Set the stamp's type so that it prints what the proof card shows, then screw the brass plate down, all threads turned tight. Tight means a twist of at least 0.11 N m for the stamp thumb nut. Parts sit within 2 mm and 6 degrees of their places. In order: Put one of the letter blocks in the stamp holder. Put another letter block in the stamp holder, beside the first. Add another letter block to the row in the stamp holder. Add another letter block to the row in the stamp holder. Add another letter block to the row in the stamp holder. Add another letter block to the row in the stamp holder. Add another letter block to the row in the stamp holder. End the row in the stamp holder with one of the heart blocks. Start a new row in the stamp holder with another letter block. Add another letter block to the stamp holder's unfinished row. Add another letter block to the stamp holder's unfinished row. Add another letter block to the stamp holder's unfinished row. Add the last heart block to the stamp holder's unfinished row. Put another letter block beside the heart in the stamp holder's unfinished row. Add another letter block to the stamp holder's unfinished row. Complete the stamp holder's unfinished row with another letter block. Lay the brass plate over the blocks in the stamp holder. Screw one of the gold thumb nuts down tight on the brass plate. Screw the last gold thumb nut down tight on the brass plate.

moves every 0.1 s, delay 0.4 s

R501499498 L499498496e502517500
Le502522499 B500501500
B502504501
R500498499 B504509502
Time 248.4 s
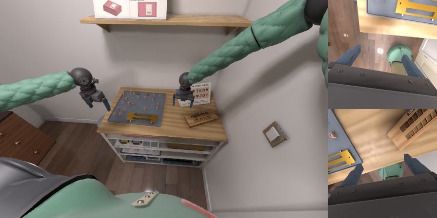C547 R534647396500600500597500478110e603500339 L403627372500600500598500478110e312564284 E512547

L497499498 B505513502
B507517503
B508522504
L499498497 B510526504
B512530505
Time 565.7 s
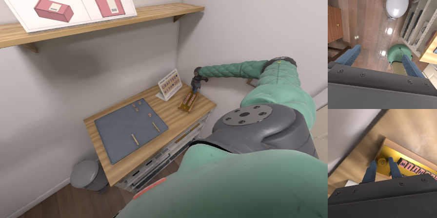C550 R575686466500600500526500404033e635570372 L328626247500600500579500562110e339566121 E462549

R500497499501446500500e496501504
R499498499501445500500
R499497499500446500500
R500498498500446499500
R501498499500447500500
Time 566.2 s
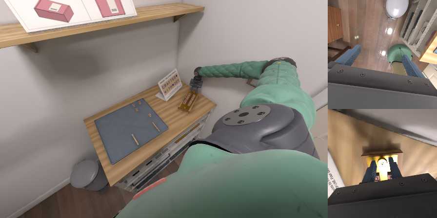C550 R575686466500600500596500473033e636571372 L328626247500600500579500562110e339566121 E462549

R500498499500445500500
R500498498501450500500
R500498498501460500500
R500498499500473500485
R500498499500488500500
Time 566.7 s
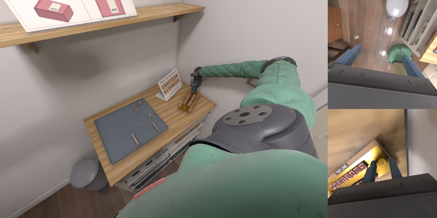C550 R576685466500600500574500568033e635570372 L328626247500600500579500562110e340566121 E462549

R500498499500497500500
hold
R500498499500505500500
R500498499500515500493
R500498499500528500504
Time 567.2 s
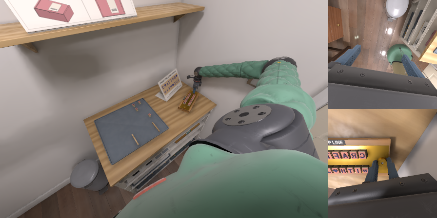C550 R575685466499600500529500596024e636570372 L328626247500600500579500562110e340566121 E462549

R500498499500542500500e496501503
R500498499500550500500
R500498499500553500500
R500498499500554500500
R500498499500553500500
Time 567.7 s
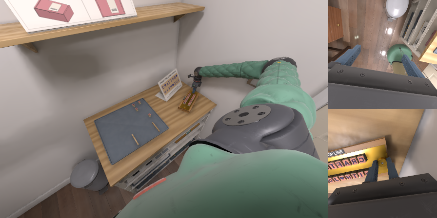C550 R575685466499600500556500583024e636570372 L328626247500600500579500562110e340566121 E462549

R500498499500554500500
R500498499500553500500
R500498499500553500500
R500498499500554500500e496502503
R500498499500554500500
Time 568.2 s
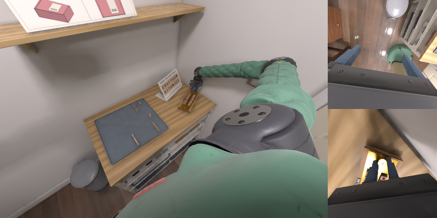C550 R575686466500600500600500496024e636570372 L328627247500600500579500562110e339566121 E462549

R500498499500553500500
R500498499500554500500
R500498499500553500500
R500498499500553500500
R500498499500546500500
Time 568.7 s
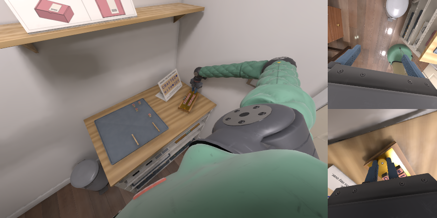C550 R575686466500600500550500414024e635570372 L328627247500600500579500562110e339566121 E462549

R500498499500536500500e495501505
R500498499500523500500
R499498499500510500500
hold
hold
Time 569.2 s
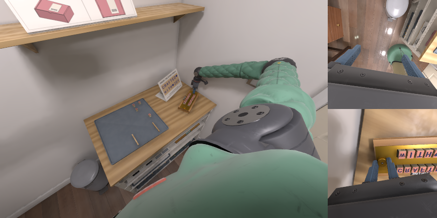C550 R575686466500600500461500408024e636571372 L328627247500600500579500562110e339566121 E462549

R500498499500499500510
hold
hold
hold
R500498499500499500500
R500498498500493500500
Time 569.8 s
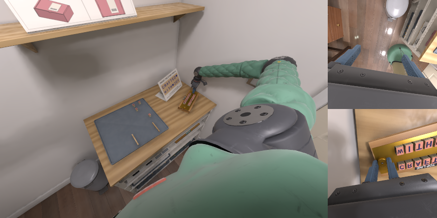C550 R575685466500600500448500415024e635570372 L328626247500600500579500562110e339566121 E462549

R500498498501486500500
R500498499501479500500
R500498499500472500500
R500498499500461500500
R500498499500451500500
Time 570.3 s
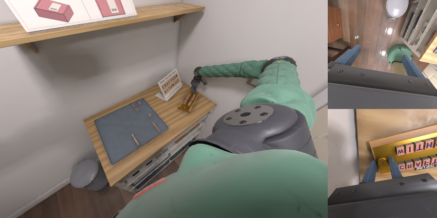C550 R575685466500600500452500412034e635570372 L328626247500600500579500562110e339566121 E462549

R500498498500447500500
R500498498500446500500
R500498499500446500500
R500498499500446500500
R500498499500446500500
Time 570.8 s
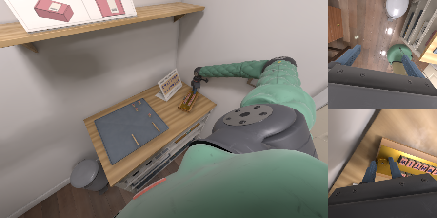C550 R575686466500600500513500401034e635570372 L328626247500600500579500562110e339566121 E462549

R500498499500445500500
R499498499500445500500e495501504
R499498499501445500500
R500497499501446500500
R501498498500446500500
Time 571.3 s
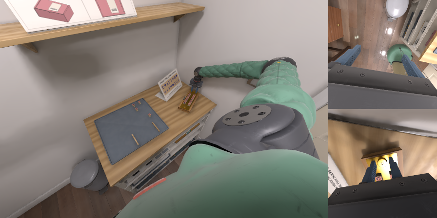C550 R576686466500600500591500459034e636570372 L328626247500600500579500562110e339566121 E462549

R500498498500447500500
R500498499500448500500
R500498499500459499500
R500498499500470499484
R499498498501485500500
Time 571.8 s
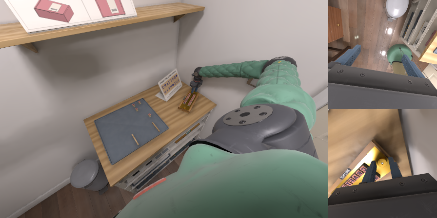C550 R575686466500600500583500556034e635570372 L328626247500600500579500562110e340566121 E462549

hold
R500498499500500500500
R500498499500502500500
R500498499500511500493
R500498499500523500500
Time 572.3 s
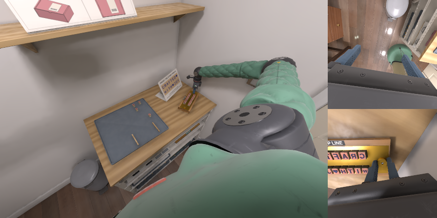C550 R575686466500600500530500595024e635570372 L328626247500600500579500562110e340566121 E462549

R500498499500537500500
R500498499500547500500
R500498498500550500500e497501502
R500498498500550500500
R500498498500551500500
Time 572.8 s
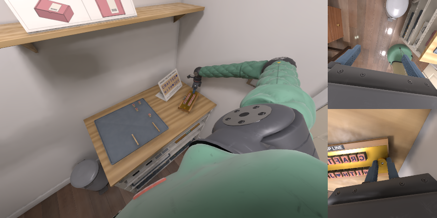C550 R575686466500600500545500589024e635571372 L328626247500600500579500562110e339566121 E462549

R500498498500550500500
R500498498500550500500
R500498498500551500500
R500498498500550500500
R500498498500549500500e496503503
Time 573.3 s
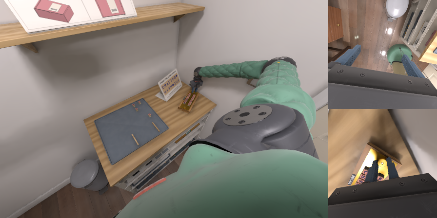C550 R575686466500600500598500518024e635570372 L328627247500600500579500562110e339566121 E462549

R500498499500542500500
R500498499500534500504
R500498499500529500500
R500498499500526500500
R500498499500522500500
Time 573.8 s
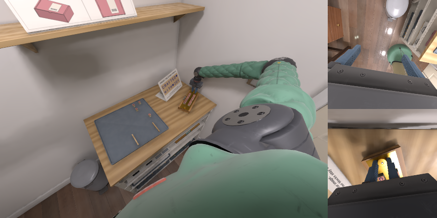C550 R575686466500600500573500431024e635571372 L328627247500600500579500562110e340566121 E462549

R500498499501519500500
R500498499501518500500
R500498499500517500500
R500498498500516500500
R500498499500514500500
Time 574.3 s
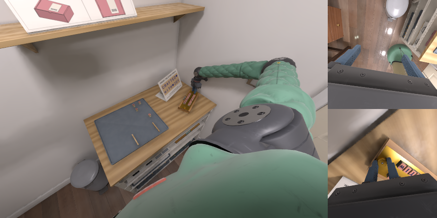C550 R575686466500600500528500404024e635571372 L328627247500600500579500562110e339566121 E462549

R500498499500509500500
hold
hold
hold
hold
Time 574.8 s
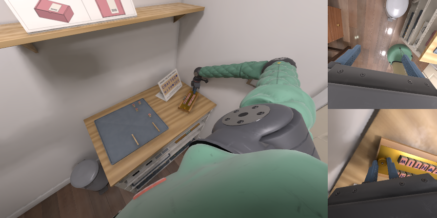C550 R575686466500600500498500400024e635571372 L328627247500600500579500562110e339566121 E462549

Re498507500
Re498511500
Re499513498
Re498514499
Re499514497
Re499515497
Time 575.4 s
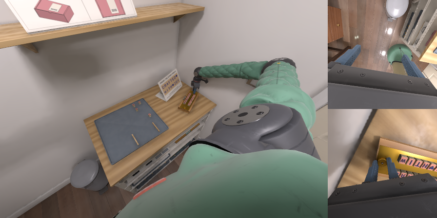C550 R575686466500600500496500400024e636572372 L328627247500600500579500562110e339566121 E462549

Re499517496
Re498517497
Re499517495
Re498519496
Re498520495
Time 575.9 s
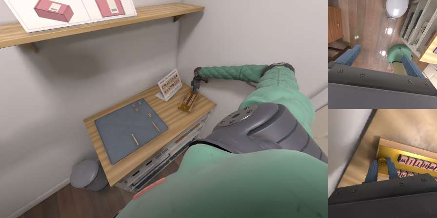C550 R575686466500600500496500400024e637576369 L328626247500600500579500562110e339566121 E462549

Re497522495
Re497523494
Re496524494
R499498499e496526492
Re495528492
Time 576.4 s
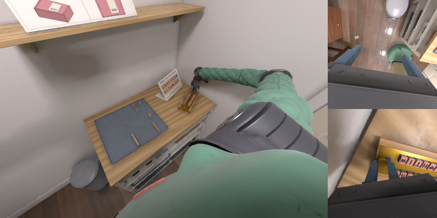C550 R575686466500600500496500400024e638583366 L328626247500600500579500562110e339566121 E462549

Re494530491
Re492532491
Re491533490
Re489533491
Re487534491
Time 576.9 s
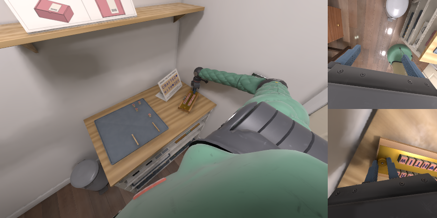C550 R575686466500600500496500400024e637594362 L328627247500600500579500562110e339566121 E462549

Re485535491
Re483534492
Re486526494
hold
hold
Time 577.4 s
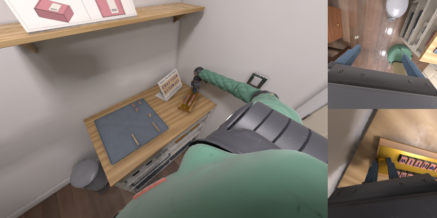C550 R576686466500600500496500400024e634609356 L328626247500600500579500562110e339566121 E462549

hold
R499498498500500500510
hold
hold
hold
hold
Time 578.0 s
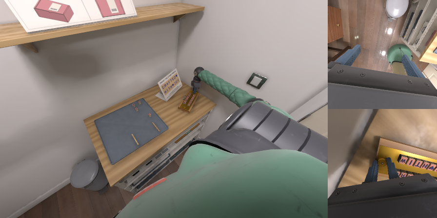C550 R576686466500600500496500400024e631618353 L328626247500600500579500562110e339566121 E462549

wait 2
R499498499
R499497499
R500495499
R500489499
R500480498500499500500
R500472495500495500526
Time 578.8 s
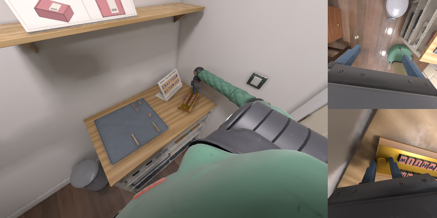C550 R575686466500600500496500400034e631618353 L328626247500600500579500562110e340566121 E462549

R499470490500488500500
R497473484500480501500
R497476478500471500500
R496480474500465500500
R495480472500461500500
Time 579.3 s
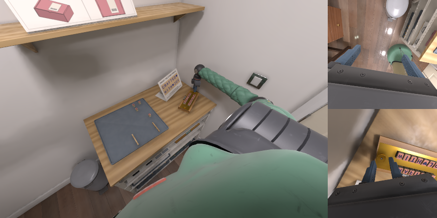C550 R575678466500600500499500400034e633615353 L328626247500600500579500562110e339566121 E462549

R495480472500460500500
R495480472499459500500
R495483472499460500500
R496485473500462500500
R496488473500463501500
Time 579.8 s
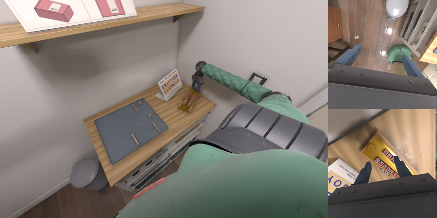C550 R573667455500600501551501414060e644602350 L328626247500600500579500562110e339566121 E462549

R496491476499468500500
R497494481499475500500
R498496489500485500500
R499498494500493500500
hold
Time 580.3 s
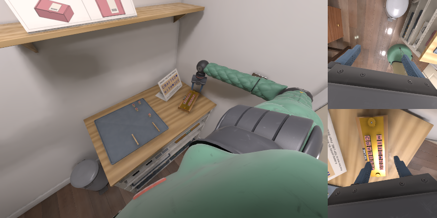C550 R570658440500600501596501472060e652593344 L328626247500600500579500562110e339566121 E462549

hold
hold
hold
hold
R501499498
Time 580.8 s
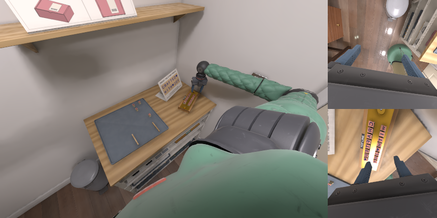C550 R569657435500600500600500498060e654592342 L328626247500600500579500562110e339566121 E462549

Re499493505
hold
R501498499
hold
hold
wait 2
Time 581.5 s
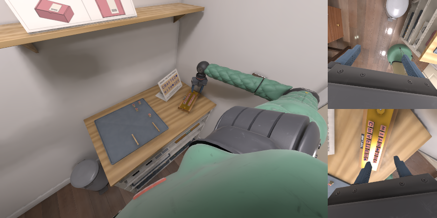C550 R569657435500600500600500498060e654591342 L328627247500600500579500562110e339566121 E462549

hold
hold
hold
hold
R500498499
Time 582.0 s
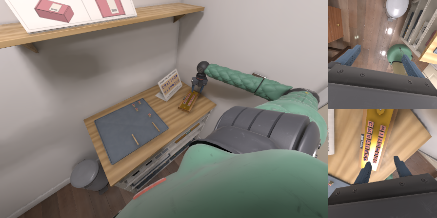C550 R569657435500600500600500498060e654591342 L328627247500600500579500562110e339566121 E462549

hold
hold
hold
hold
hold
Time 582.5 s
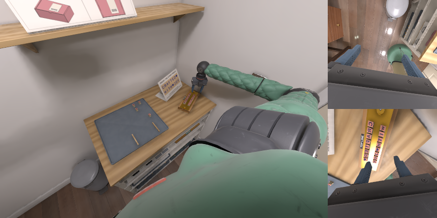C550 R569657435500600500600500498060e654591342 L328627247500600500579500562110e339566121 E462549

done
